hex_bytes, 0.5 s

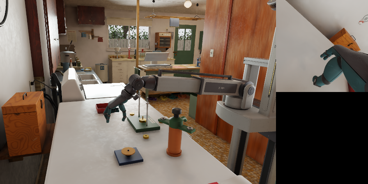R -114 406 984, -1 100 8, -98 0 -18, 67, tips 15 6 122, 24 88 123, 6 88 123, -8 31 78, -18 32 70. Base. Camera 1414, 0 25 97, 100 -2 0

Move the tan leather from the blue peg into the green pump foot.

DB87557777CC7F2583454800800800800800800800800800800800800800800800800800800
